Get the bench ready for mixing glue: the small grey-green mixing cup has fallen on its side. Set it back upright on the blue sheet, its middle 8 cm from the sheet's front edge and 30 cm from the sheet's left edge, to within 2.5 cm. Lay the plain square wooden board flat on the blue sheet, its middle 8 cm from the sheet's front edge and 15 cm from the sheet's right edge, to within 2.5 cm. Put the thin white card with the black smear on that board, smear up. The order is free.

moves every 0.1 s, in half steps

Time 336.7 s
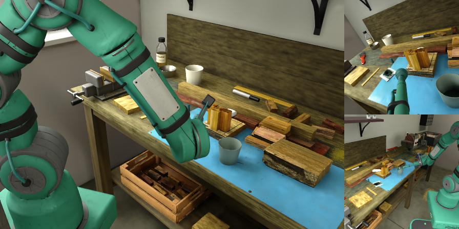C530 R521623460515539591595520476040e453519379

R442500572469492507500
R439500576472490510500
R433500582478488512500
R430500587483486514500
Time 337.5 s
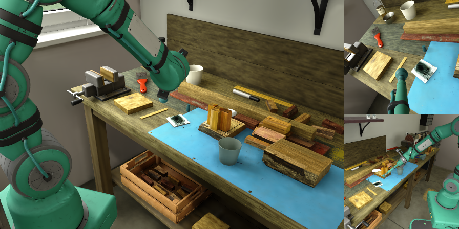C530 R494623494492564576595529485040e444511388

R446498567474492504500
R450498560474494503500
R453498559475492501500
R453500559475492501500
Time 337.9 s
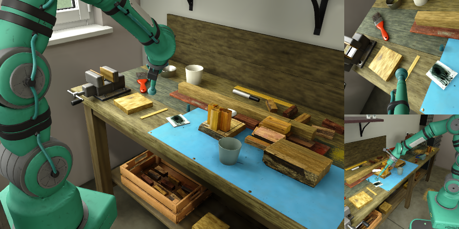C530 R481623510486580559595527486040e445510397

R453502559475494499500
R451504558473496498500
R447510563470494495500
R446516567469494493500
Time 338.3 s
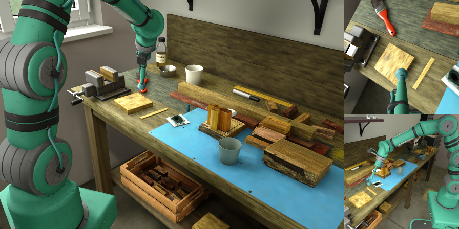C530 R470625524487591539597521485040e446512412

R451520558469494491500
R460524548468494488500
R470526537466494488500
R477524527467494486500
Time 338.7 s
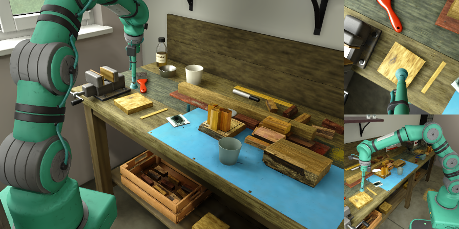C530 R461631535494599514599508485040e445522433

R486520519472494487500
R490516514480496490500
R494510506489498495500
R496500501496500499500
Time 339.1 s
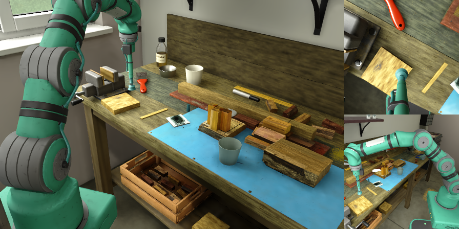C530 R459634537500600500599500487040e443532446

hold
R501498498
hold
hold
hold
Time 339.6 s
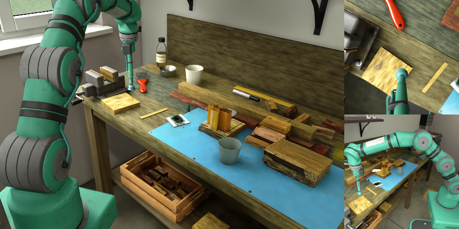C530 R459634537500600500599500487040e443532446

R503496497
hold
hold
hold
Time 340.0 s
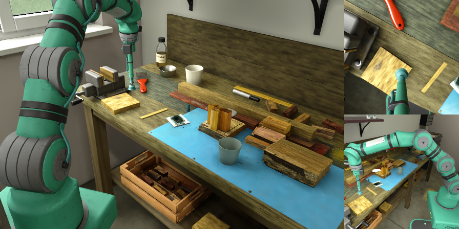C530 R459634537500600500599500487040e443532446

R486502498500500500460
R471506498
R459514498
R451524497
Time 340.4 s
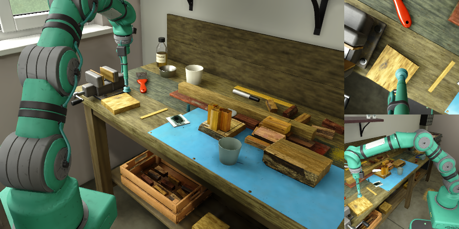C530 R454636537500600500599500487000e440532446

R457538497
R468544496
R482542497
R492530500
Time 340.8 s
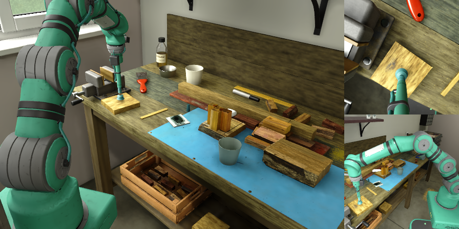C530 R447645537500600500599500487000e437534448

R498520499
R501510498
hold
R502500501
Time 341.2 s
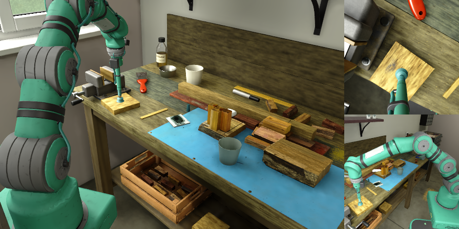C530 R446648537500600500599500487000e437535448

R502492501
R502480501
R501462502
R499452502
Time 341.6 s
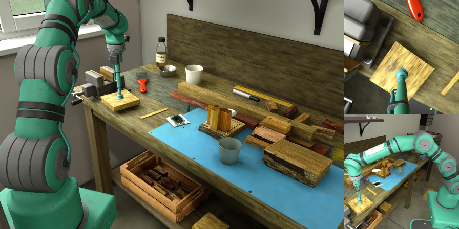C530 R446643537500600500599500487000e437534447

R500452500
R500462500
R502478501
R501492502
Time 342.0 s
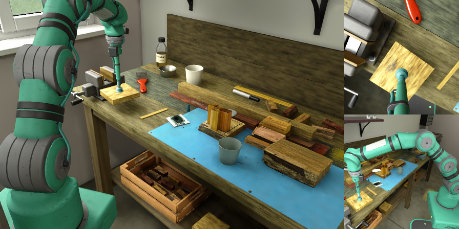C530 R446636537500600500599500487000e437531445

hold
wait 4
R501500502
hold
hold
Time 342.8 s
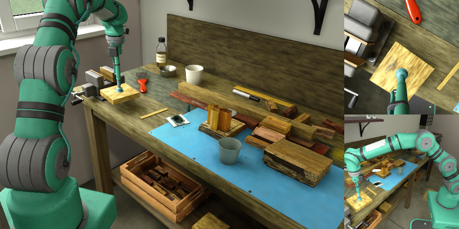C530 R446636537500600500599500487000e437532446

hold
R502486499
R506470494
R514454488
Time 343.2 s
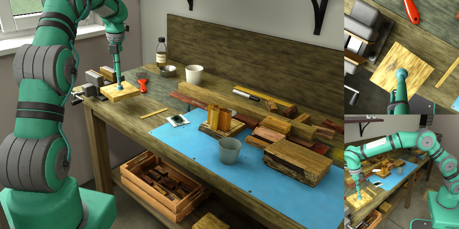C530 R447632536500600500599500487000e437530444

R522444482
R537440467
R552442451498498499500
R570454436
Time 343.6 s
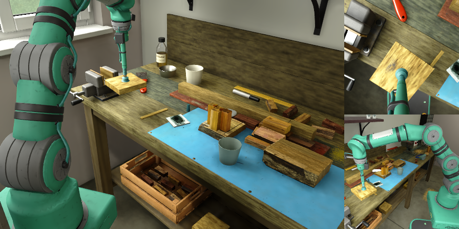C530 R456620527500600501599500488000e440524436

R582472424
R590488419498498499500
R590496419
R588498418498498499500
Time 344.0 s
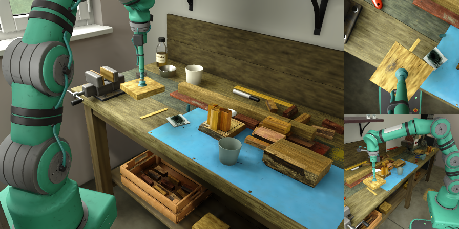C530 R476618509500600501599500489000e445516423

R590498419498496499500
R590500419
R589500420498498499500
R588498418
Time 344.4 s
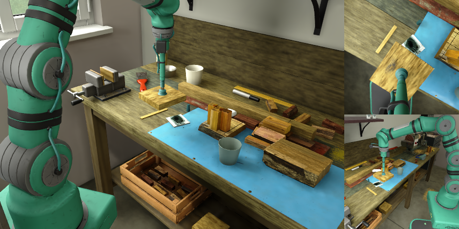C530 R493618493499600500600501491000e450512412

R588498418499498498500
R590498419499496498500
R590498419
R590498419498498499500
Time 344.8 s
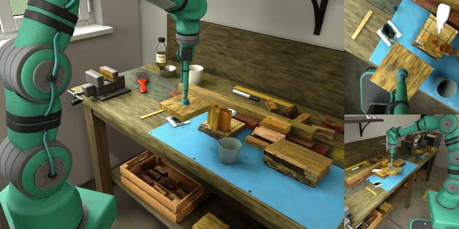C530 R512618474500600501600500493000e454511404

R588498418498498499500
R589500420498498499500
R589500420499498498500
R590498419499496498500
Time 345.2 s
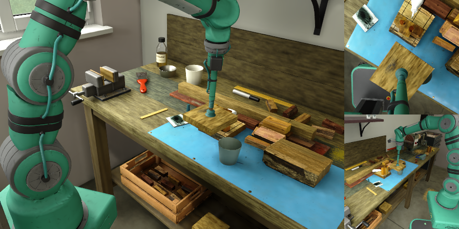C530 R534618454500600501600500495000e460511400

R590498419
R590500419498498499500
R590500419498498499500
R590498419
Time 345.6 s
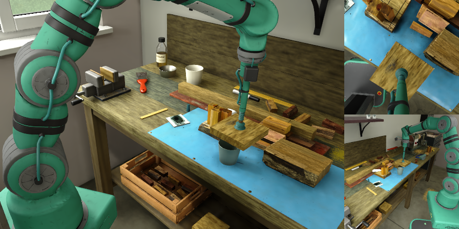C530 R553618435499600500600501497000e469514396

R590498419499498498500
R588500418499496498500
R587506420
R583526425498498499500
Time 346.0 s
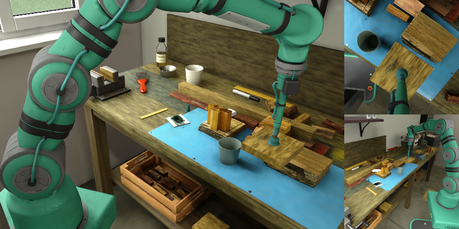C530 R573619417500600500600500499000e481519392

R574550435
R546576458
R520592483
R504586499
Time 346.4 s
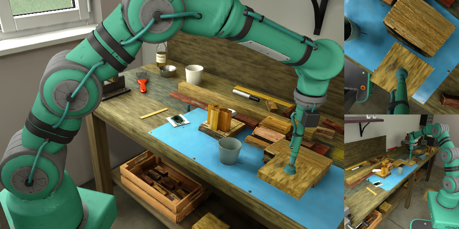C530 R581634409499600500600501500000e493527390

R499568502501498498500
R499548502
R500532500
R499520502
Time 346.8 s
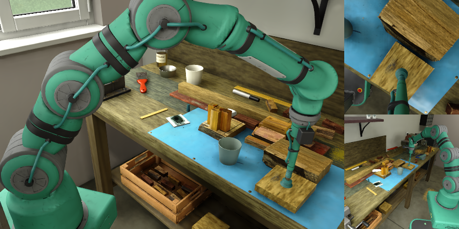C530 R581647409500600500600500500000e495530390

R499510502
R499504502
R500502500500500500530
R500502500
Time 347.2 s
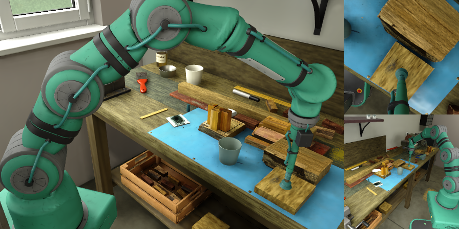C530 R581648409500600500600500500000e496531391

hold
R502502501
hold
hold
hold
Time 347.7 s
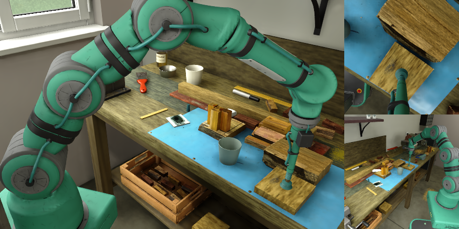C530 R581648409500600500600500500040e496531391

hold
hold
hold
R496498499
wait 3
R497486503
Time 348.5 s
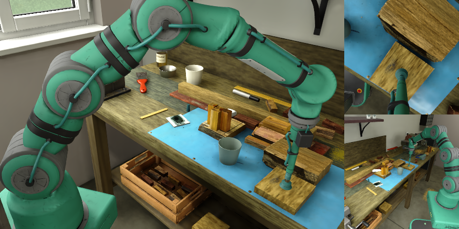C530 R581648409500600500600500500040e496531390

R494474505
R491458510506498495500
R487448515511496491500
R481438521520494483500
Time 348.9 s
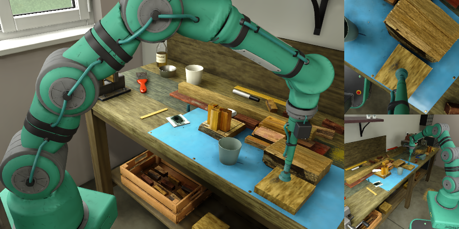C530 R579640411504600504600496502040e490525389

R477436528525492478500
R467436540530490476500
R456444556534486477500
R450456562534486477500
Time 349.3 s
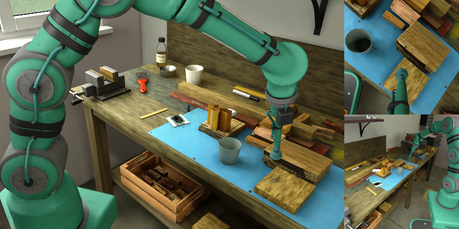C530 R572627420520594527597478507040e471514384

R452472563531488480500
R455486559530490484500
R455494559529490486500
R455496559529488486500
